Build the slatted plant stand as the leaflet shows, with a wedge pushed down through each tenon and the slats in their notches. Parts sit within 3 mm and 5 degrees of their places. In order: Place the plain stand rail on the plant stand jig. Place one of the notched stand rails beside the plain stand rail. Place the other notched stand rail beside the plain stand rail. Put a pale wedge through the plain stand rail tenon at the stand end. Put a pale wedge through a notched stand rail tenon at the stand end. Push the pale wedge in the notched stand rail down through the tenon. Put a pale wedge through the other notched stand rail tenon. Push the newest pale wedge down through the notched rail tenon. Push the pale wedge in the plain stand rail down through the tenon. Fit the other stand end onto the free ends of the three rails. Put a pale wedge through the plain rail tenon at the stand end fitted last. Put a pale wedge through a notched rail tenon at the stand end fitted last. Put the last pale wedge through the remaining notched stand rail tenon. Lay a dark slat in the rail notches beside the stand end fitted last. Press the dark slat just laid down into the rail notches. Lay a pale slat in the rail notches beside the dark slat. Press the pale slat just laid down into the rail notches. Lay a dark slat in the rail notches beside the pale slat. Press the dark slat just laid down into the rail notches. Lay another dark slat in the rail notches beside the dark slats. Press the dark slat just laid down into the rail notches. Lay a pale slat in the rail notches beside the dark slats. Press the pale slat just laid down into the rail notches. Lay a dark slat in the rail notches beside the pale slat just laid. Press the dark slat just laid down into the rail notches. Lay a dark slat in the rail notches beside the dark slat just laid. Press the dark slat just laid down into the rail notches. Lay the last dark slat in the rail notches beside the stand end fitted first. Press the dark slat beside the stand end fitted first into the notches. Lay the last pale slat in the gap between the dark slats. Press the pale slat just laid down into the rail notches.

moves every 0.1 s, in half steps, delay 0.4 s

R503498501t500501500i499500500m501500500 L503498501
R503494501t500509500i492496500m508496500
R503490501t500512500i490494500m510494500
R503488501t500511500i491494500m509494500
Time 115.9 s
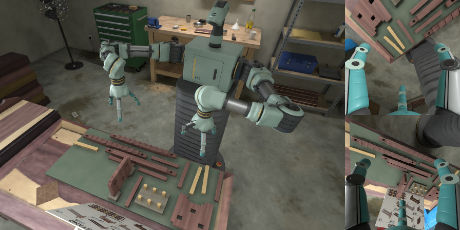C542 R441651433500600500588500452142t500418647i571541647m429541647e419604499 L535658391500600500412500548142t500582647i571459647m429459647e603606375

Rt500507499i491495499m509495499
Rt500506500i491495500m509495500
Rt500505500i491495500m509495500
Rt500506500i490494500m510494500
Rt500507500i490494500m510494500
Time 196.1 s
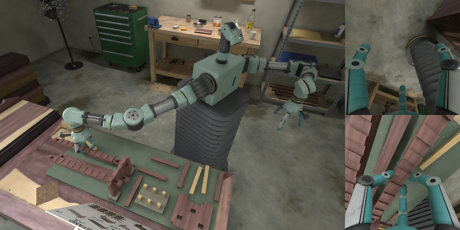C542 R390705410501600499535501594029t500470647i516511644m484511644e459650411 L666681447500600500429500430142t500582647i571459647m429459647e701630508

R509494501
hold
hold
hold
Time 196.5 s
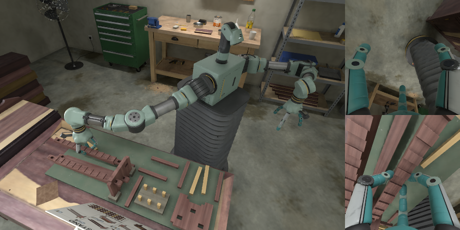C542 R391705410501600499535501594029t500470647i516511644m485511644e461651409 L666681448500600500429500430142t500582647i571459647m429459647e701630508

R514496496
R525496492
R532492488498502501500e528438449
R534492492e523408457
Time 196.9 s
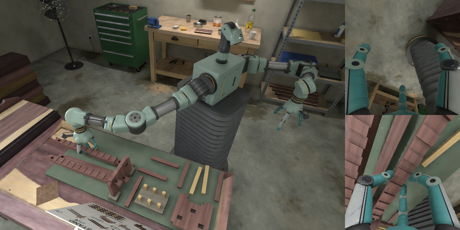C542 R392705409501600499535501594029t500470647i516511644m484511644e462650408 L666681447500600500429500430142t500582647i571459647m429459647e701630508

R532492493500500500500
R533494495
R527494493t500519492i501490498m498489499
R523496492
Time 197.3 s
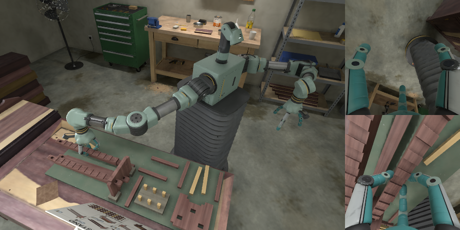C542 R396705408500600499536501593029t500470647i516510644m485511644e466643401 L666681447500600500429500430142t500582647i571459647m429459647e701630508

R515496496500498500500
R508498499499498498500
R503500501498498496500e497524497
R499506503498500494500t500511496i500496499m500496499e494534502
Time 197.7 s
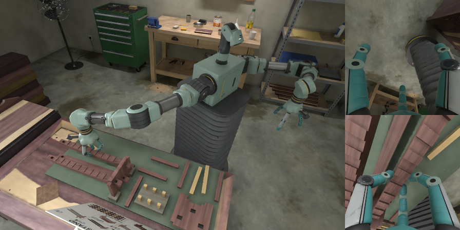C542 R401705406500600499536501593029t500470647i516510644m484511644e468629398 L666681448500600500429500430142t500582647i571459647m429459647e701630508

Rt500501500i500499500m500499500
Rt500499500i501500500m499501500
Rt500498500i503501500m497501500
Rt500497499i504501500m496501500
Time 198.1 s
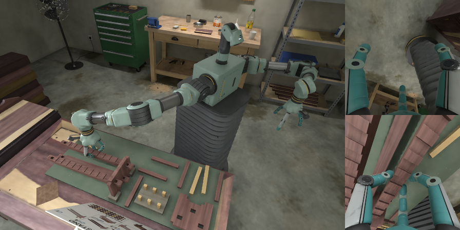C542 R402705405502600499535501594029t500470647i516511644m485511644e468631398 L666681448500600500429500430142t500582647i571459647m429459647e701629508

Rt500494500i509504501m490504501
Rt500495499i510504501m489504501
Rt500500499i508504502m491504502
Rt500503500i505502501m495502501
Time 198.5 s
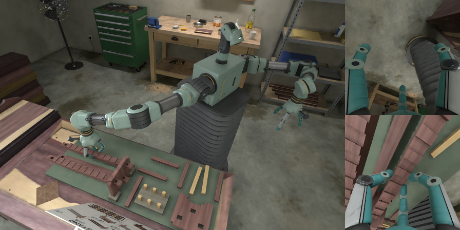C542 R402706406503600498535501594034t500467647i517512644m483512644e468632398 L666681448500600500429500430142t500582647i571459647m429459647e701630508

Ri503501501
Rm498500500
hold
hold
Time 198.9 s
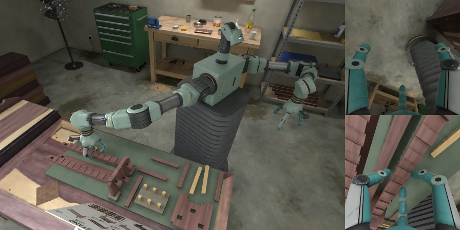C542 R402706406503600498535501594051t500464646i527516646m472517646e468632398 L666681448500600500429500430142t500582647i571459647m429459647e701630508

R503476501500498500500t500508500i494496500m506497500
R508456499502496499500t500513500i490494500m510495500
R528440488505488502500t500510500i490494500m510495500e531436476
R552438475511478504500t500503499i498499499m502499500
R584434457517462508500t500506498i494497498m506496498
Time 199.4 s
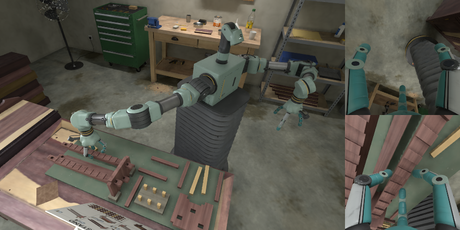C542 R402706406503600498535501594052t500466647i529517647m470517646e468632398 L666681448500600500429500430142t500582647i571459647m429459647e701630508

R612432441522450510500t500504500i497498500m504497500
R636434431525440513500t500502499i497498499m503498499
R650440424530434513500t500505499i493496498m506497498
R658454421530430515500t500501500i499500500m501500500e701448425
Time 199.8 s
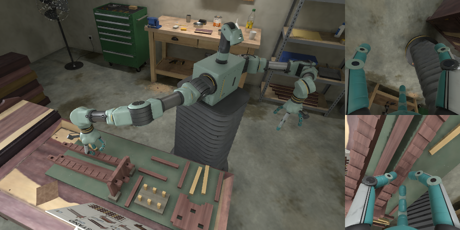C542 R407697403501600501528498596031t500477647i520512646m479512646e475619393 L666681448500600500429500430142t500582647i571459647m429459647e701630508

R661468420532428514500t500503499i497498499m504498499e711470438
R664484421532428514500t500498501i503502502m497502502e714494451
R665498423532428514500m498501501e716516466
R661516424532428514500e713538480
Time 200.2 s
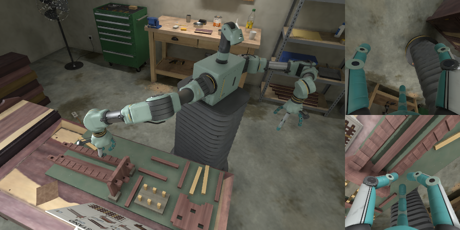C542 R428687392490598514496485599018t500483645i515508645m485509645e504604380 L666681447500600500429500430142t500582647i571459647m429459647e701630508

R659534425532430514500t500499501m499500501e702558494
R652556428530432513500e688576506
R645576431528436514500e671588518
R634590436525440513500
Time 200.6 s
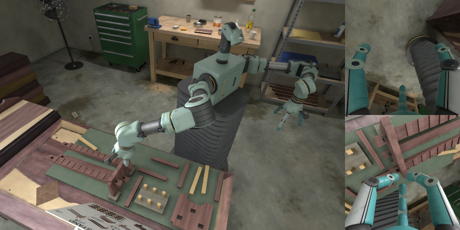C542 R455684379473593525459466585022t500482646i516509646m484510646e539604373 L666681448500600500429500430142t500582647i571459647m429459647e701629508

R625598442524444511500
R608592452521454508500
R584582462516464506500
R553562477509476505500
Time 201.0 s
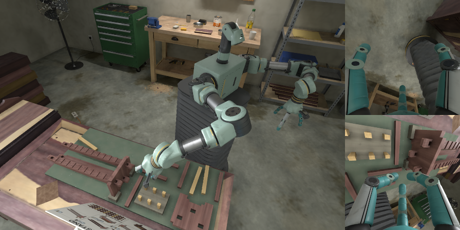C542 R479694366455585526435448556023t500481647i517510647m483510647e569618375 L666681448500600500429500430142t500582647i571459647m429459647e701629508

R526544489
R510526498e503520501
hold
R501502502499500498500
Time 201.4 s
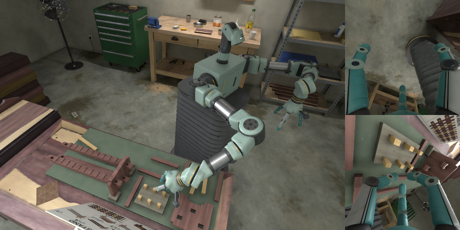C542 R496709358444579523427439531023t500481647i517510647m483510647e583633380 L666681448500600500429500430142t500582647i571459647m429459647e701629508

hold
hold
hold
R498510501500500500500
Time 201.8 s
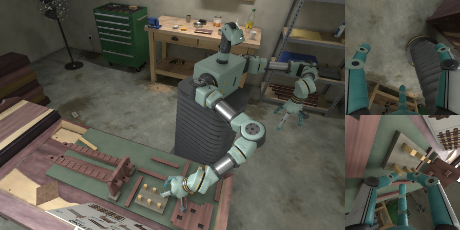C542 R498714357442579522426438527023t500481647i517510647m483510647e584635380 L666681448500600500429500430142t500582647i571459647m429459647e701629508

R496522500
R496534500
R496534502
R499528503
